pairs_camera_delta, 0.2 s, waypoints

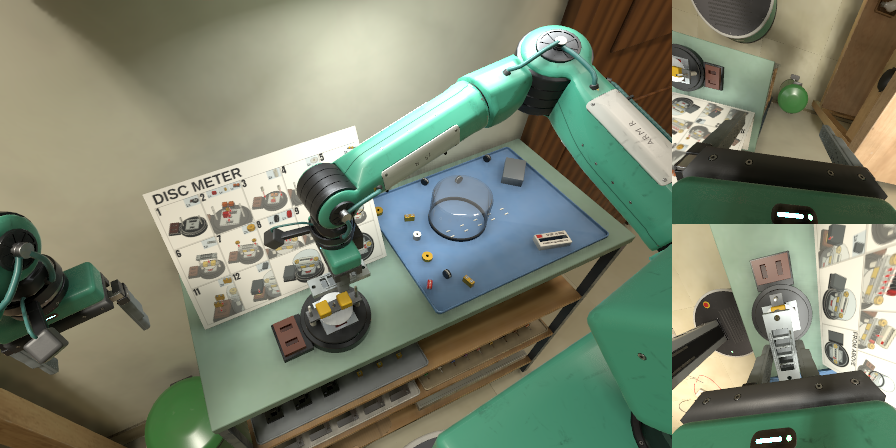R 4 93 724, 7 64 77, -39 -69 61, 34. L -319 156 541, 8 64 76, -87 41 -26, 110. Base. Camera 763, -7 -64 -76

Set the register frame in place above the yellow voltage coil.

R: position x=-14 y=+18 z=+9 rotation rx=-0.1 ry=-1.1 rz=-1.1 grip=-10 | L: position x=+0 y=+0 z=+0 | base forward=+0 left=+0 turn_left=+0.0
